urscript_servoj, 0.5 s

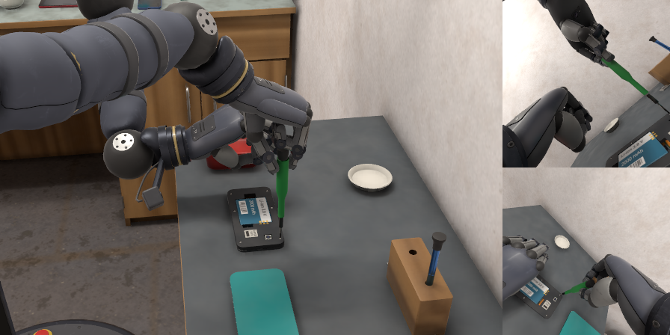R joints 50 49 -82 114 21 -57 58, 494 -151 1019, 7 -4 -100, 94 35 5, 1, tips 13 38 124, 15 62 125, 7 45 62, -10 43 56, -21 40 52. L joints 21 -2 -84 60 -76 -89 106, 489 -36 962, 83 26 -49, -51 2 -86, 0, tips 21 -44 81, 17 -48 124, 6 -44 74, -10 -40 66, -23 -38 60. Torso joints 921. Base. Camera 509 -868 1489, -6 83 -56, 100 7 -1
servoj([0.8711, 0.8592, -1.4347, 1.9832, 0.3630, -0.9949, 1.0155]) # right
rq_move(253) # right
set_thumb([0.013, 0.038, 0.124]) # right
set_index([0.015, 0.062, 0.125]) # right
set_middle([0.007, 0.045, 0.062]) # right
set_ring([-0.010, 0.043, 0.056]) # right
set_little([-0.021, 0.040, 0.052]) # right
servoj([0.3601, -0.0360, -1.4649, 1.0440, -1.3281, -1.5458, 1.8499]) # left
rq_move(255) # left
set_thumb([0.021, -0.044, 0.081]) # left
set_index([0.017, -0.048, 0.124]) # left
set_middle([0.006, -0.044, 0.074]) # left
set_ring([-0.010, -0.040, 0.066]) # left
set_little([-0.023, -0.038, 0.060]) # left
set_torso([0.921])
set_base([0.000, 0.000, 0.0000])

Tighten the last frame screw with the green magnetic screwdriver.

servoj([0.7832, 0.6596, -1.3460, 1.9504, 0.2024, -1.5241, 1.4681]) # right
rq_move(255) # right
set_thumb([0.017, 0.056, 0.117]) # right
set_index([0.018, 0.043, 0.118]) # right
set_middle([0.007, 0.044, 0.063]) # right
set_ring([-0.010, 0.042, 0.057]) # right
set_little([-0.020, 0.040, 0.053]) # right
servoj([0.3610, -0.0361, -1.4645, 1.0449, -1.3275, -1.5451, 1.8482]) # left
set_index([0.017, -0.048, 0.125]) # left
set_middle([0.006, -0.044, 0.075]) # left
set_base([0.000, 0.000, -0.0002])
